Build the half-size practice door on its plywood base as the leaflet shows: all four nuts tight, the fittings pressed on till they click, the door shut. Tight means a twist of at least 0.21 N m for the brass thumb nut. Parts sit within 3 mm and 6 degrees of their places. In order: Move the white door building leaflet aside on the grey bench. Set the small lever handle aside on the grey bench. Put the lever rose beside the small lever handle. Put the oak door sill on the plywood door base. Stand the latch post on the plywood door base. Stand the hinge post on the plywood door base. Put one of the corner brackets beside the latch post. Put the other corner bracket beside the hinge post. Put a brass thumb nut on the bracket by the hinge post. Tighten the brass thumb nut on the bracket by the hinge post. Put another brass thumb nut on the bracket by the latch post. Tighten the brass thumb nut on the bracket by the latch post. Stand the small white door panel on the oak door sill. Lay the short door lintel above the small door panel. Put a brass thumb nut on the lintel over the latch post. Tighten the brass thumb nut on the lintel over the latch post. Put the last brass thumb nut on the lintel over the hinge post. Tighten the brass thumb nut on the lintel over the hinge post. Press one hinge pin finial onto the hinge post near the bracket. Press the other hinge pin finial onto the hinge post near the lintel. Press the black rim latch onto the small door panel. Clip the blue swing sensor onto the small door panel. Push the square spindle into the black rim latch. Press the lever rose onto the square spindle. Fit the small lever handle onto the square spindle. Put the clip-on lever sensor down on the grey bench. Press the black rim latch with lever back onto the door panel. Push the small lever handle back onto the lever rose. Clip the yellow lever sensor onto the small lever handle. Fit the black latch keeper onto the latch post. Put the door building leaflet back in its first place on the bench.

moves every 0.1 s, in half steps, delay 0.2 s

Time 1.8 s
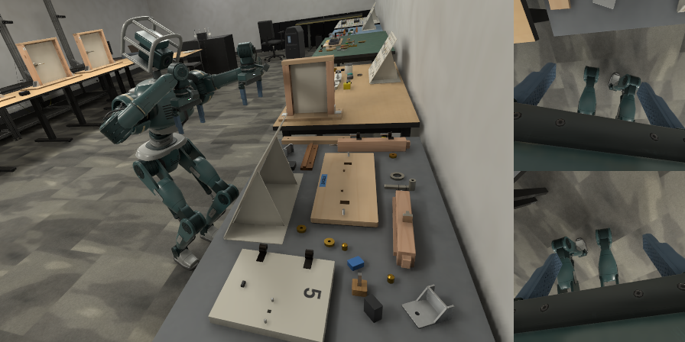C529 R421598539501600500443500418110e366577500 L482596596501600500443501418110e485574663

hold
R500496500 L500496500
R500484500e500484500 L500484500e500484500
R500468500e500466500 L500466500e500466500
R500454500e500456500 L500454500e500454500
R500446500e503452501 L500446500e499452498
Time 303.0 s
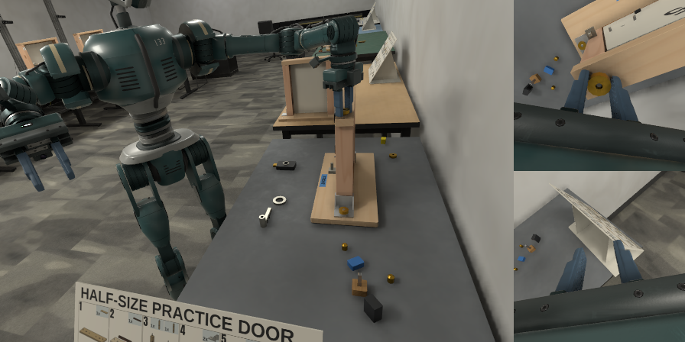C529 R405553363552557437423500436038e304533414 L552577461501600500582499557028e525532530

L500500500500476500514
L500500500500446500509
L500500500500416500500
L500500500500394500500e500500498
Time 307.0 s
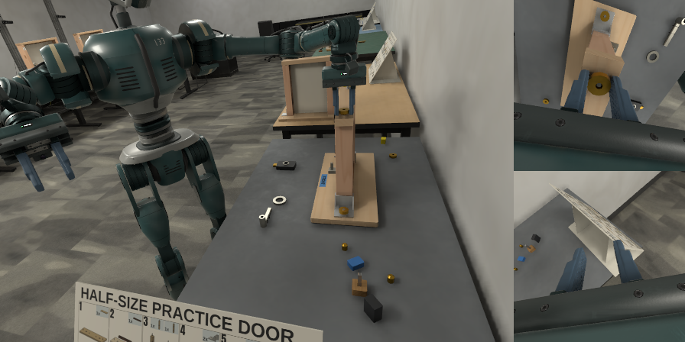C529 R405553363552557437423500436038e304533414 L552576461500600501406500534029e525534529

L500500502500620500500
L500500502500620502500
L500500500500620500500
L500500500500620500500
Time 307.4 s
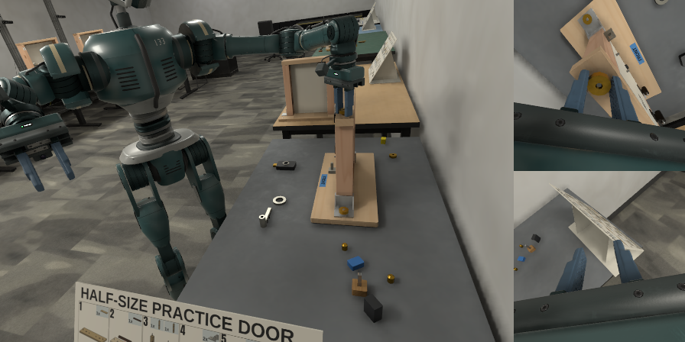C529 R405553363552557437423500436038e304533414 L552577461501600501467500594028e525533529

L500500500500620500500e502490500
L500500500500616500500
L500500500500594500500
L500500500500568500500
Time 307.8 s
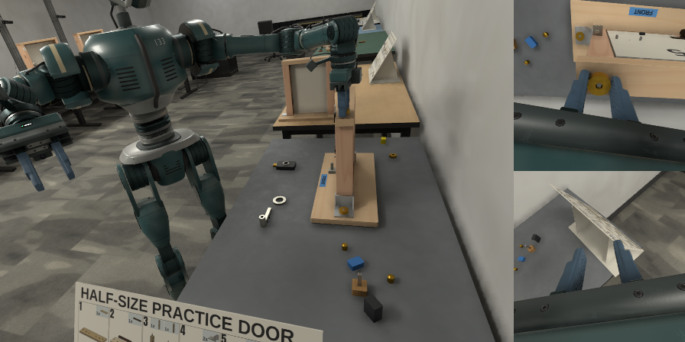C529 R405553363552557437423500436038e304533414 L552577461501600500553499585028e525533530

L500500500500538500500
hold
hold
hold
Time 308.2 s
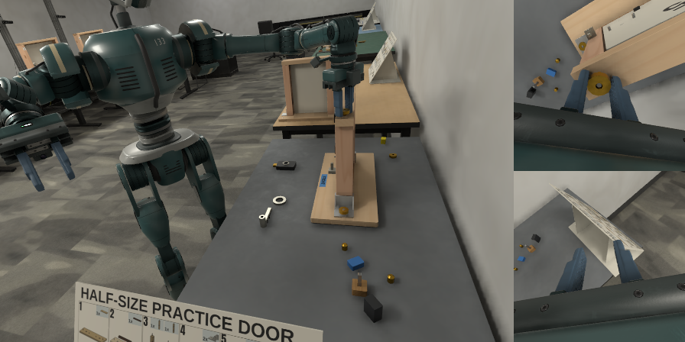C529 R405553363552557437423500436038e304533414 L552577461501600500583499556028e525532530

L500500500500474500515
L500500500500446500508
L500500500500416500500
L500500500502394500500
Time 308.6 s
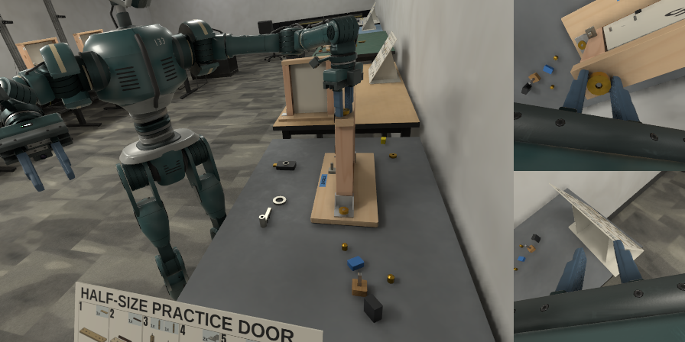C529 R405553363552557437423500436038e304533414 L552577461501600500575499566035e525532530

L500500500502384500500e500496494
L500500500500380500500
L500498500500380500500
L500500500500380500500
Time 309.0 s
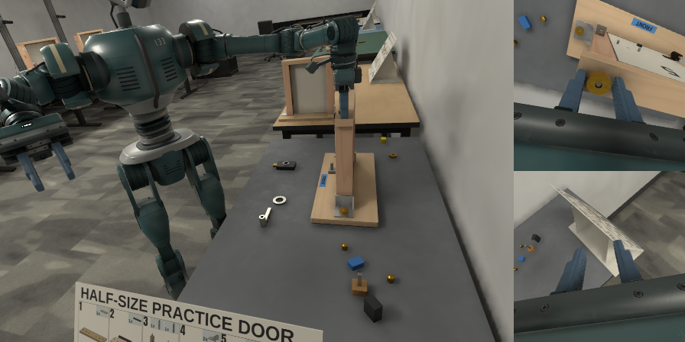C529 R405553363552557437423500436038e304533414 L552577461501600501507499600036e525533529

L500500498500380500500
L500500500500382500500
L500500500502382500500e498500500
L500500500502380500500
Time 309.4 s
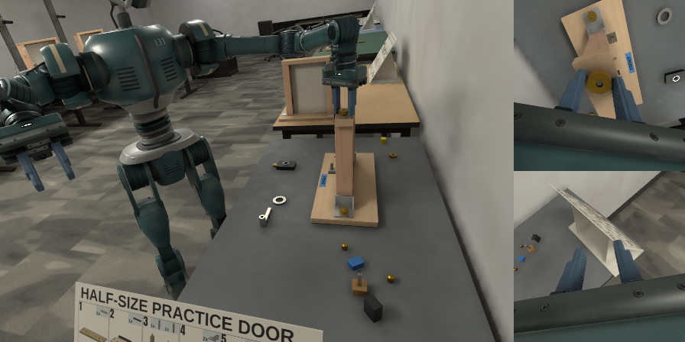C529 R405553363552557437423500436038e304533414 L552576461500600501427499568036e525534529

L500500500500380500500
L500502500500380500500
L502498500500380500500e500500500
L500500500500380500500
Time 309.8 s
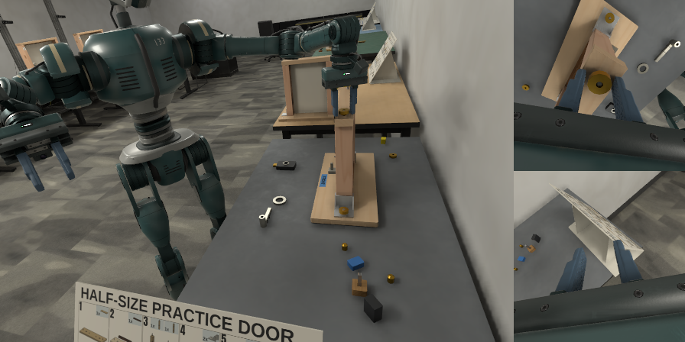C529 R405553363552557437423500436038e304533414 L552577461500600501401500486036e525535528

L500500502500382500500
L500500502502382500500
L500500500502380500500
L500500498500380500500e500502502
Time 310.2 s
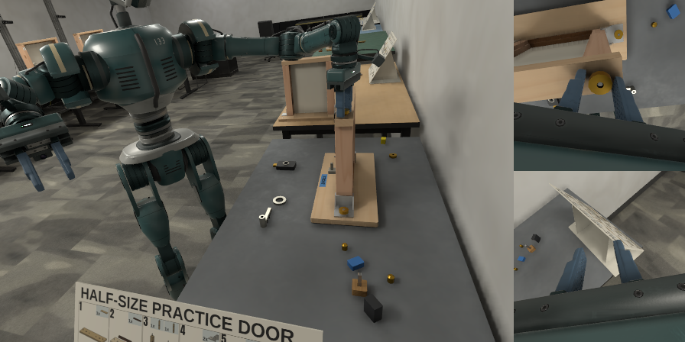C529 R405553363552557437423500436038e304533414 L552576461499600501448500414036e525536529

L500500500500380500500
L500498502500384500500
L500500500500406500500
L500500500500436500485
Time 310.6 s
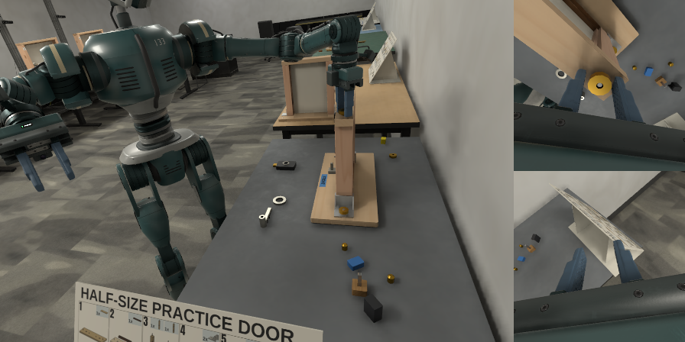C529 R405553363552557437423500436038e304533414 L552576461499600500534501406036e524537528

L500500500500488500500
L500500500500538500500
L500500500500580500500e502488500
L500500500500608500500
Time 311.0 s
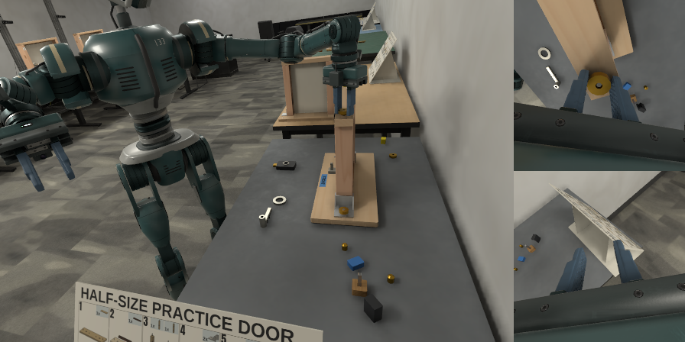C529 R405553363552557437423500436038e304533414 L552576461499600500560500420029e524538529

L500500500500618500500
L500500500498620500490
L500500500500620500500
L498500500500620500500
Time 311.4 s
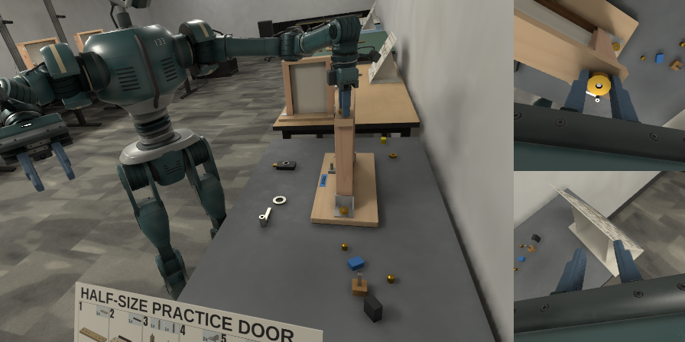C529 R405553363552557437423500436038e304533414 L552576461499600501487501401029e525536528

L498500500500620502500e500492502
L500500500500620502500
L500500500500620502500
L500500502500620500500
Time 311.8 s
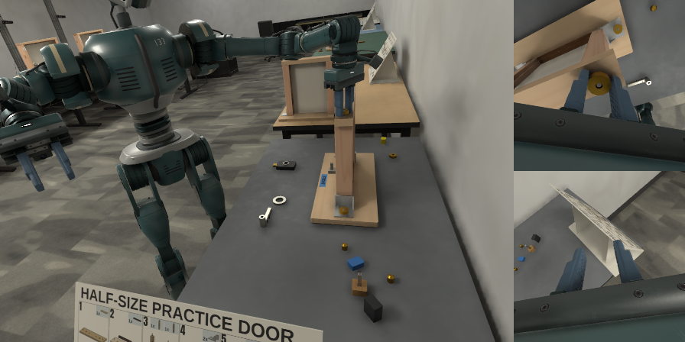C529 R405553363552557437423500436038e304533414 L552576461500600502414500448029e525535528

L500500502500618502500
L500500502500618502500e502488502
L500500502500620502500
L500500502500620502500
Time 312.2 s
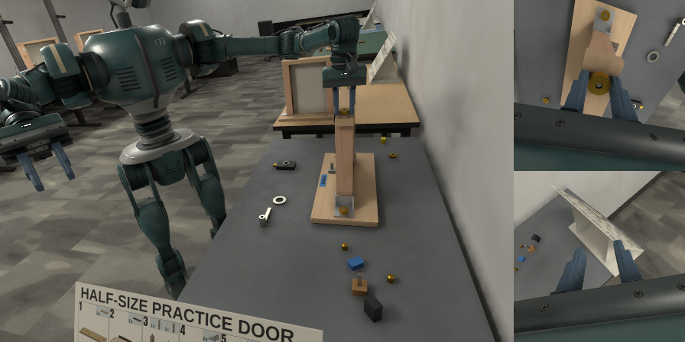C529 R405553363552557437423500436038e304533414 L552576461501600502406500534029e525535528

L498500502500620500500
L500500502500620500500
L500500500500620502500
L500500500502620500500
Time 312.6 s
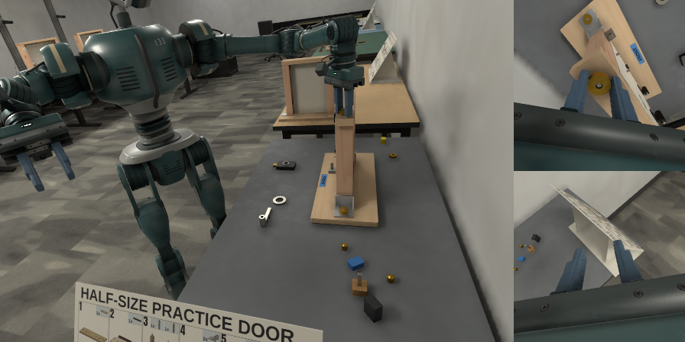C529 R405553363552557437423500436038e304533414 L552576461501600501467500594029e525533530

L500500500500620500500e500494504
L500500500500616500500
L500500500500594500500
L500500500500568500500
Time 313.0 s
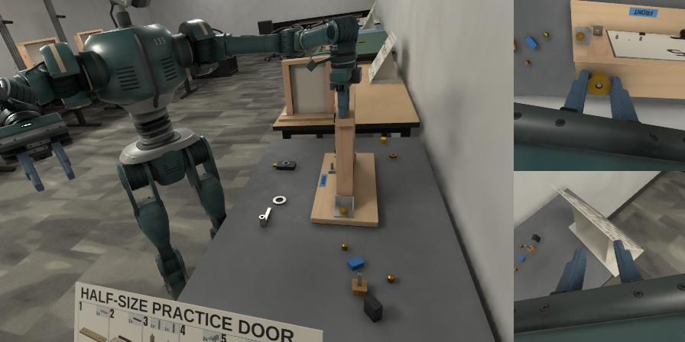C529 R405553363552557437423500436038e304533414 L552577461501600500553500585029e525533530

L500500500500538500500
hold
hold
hold
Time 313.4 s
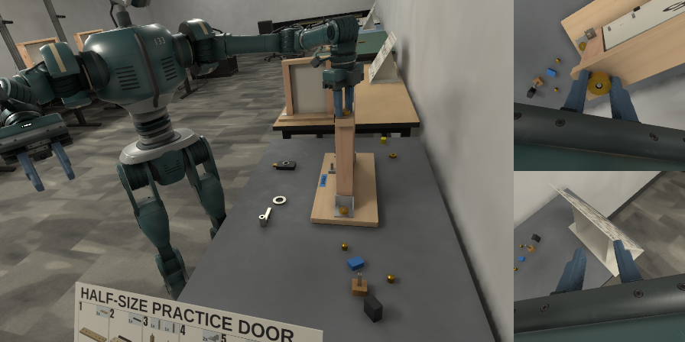C529 R405553363552557437423500436038e304533414 L552577461501600500583499556029e525533530

L500500500500476500514
L500500500500446500508
L500500500502416500500e500494498
L500500500502394500500
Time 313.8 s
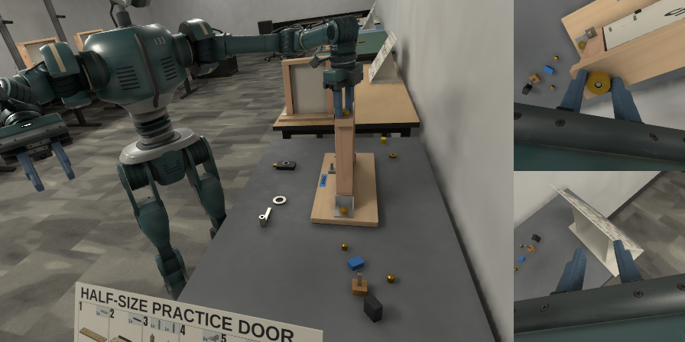C529 R405553363552557437423500436038e304533414 L552577461501600500576499565038e525533530

L500500498500382500500
L500500500500380500500
L500500500500380500500
L500500500500380500500
